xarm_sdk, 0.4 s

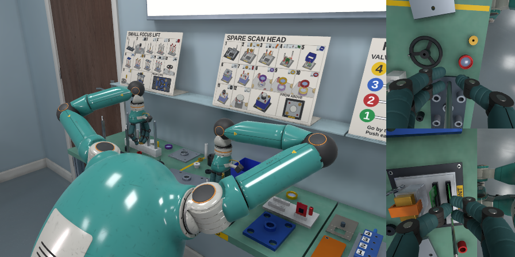R 335 -115 94, -6 -2 -100, -100 6 5, 0, tips 0 -6 145, 12 7 147, -12 8 146. L 373 354 156, 0 -1 -100, -100 2 0, 14, tips 0 16 146, 12 -15 147, -12 -15 147. Base. Camera -410 -595 651, 73 59 -34, 63 -77 0
right.set_servo_cartesian([334.6, -115.0, 93.6, 176.9, -1.2, -93.4])
right.set_gripper_position(0)
right.move_thumb(0.0, -6.4, 145.3)
right.move_index(11.5, 6.7, 146.6)
right.move_middle(-11.5, 7.6, 146.1)
left.set_servo_cartesian([372.9, 354.0, 156.1, 179.9, -0.4, -91.1])
left.set_gripper_position(92)
left.move_thumb(0.0, 15.8, 145.7)
left.move_index(11.5, -15.0, 146.8)
left.move_middle(-11.5, -14.9, 146.9)
base.move(0.0, 0.0, 0.0)

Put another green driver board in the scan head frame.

right.set_servo_cartesian([334.8, -114.9, 87.0, 176.9, -0.5, -93.3])
right.move_thumb(0.0, 5.4, 139.9)
right.move_index(11.5, -3.8, 141.9)
right.move_middle(-11.5, -1.5, 142.2)
left.set_servo_cartesian([372.7, 354.0, 155.8, 179.9, -0.5, -91.1])
left.set_gripper_position(91)
left.move_thumb(0.0, 15.9, 145.7)
left.move_index(11.5, -15.1, 146.7)
left.move_middle(-11.5, -14.5, 146.9)
base.move(-0.1, 0.1, 0.0)
